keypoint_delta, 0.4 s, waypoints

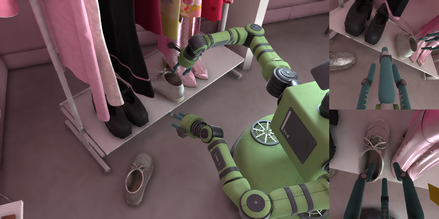R 65 976 1063, -29 90 32, 5 -32 95, 49. L 41 975 768, -53 48 70, 16 -76 63, 48. Camera 1294, 0 77 64, 100 0 0

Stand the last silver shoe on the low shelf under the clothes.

R486488440487497488557529471 L475540440513506505514507505
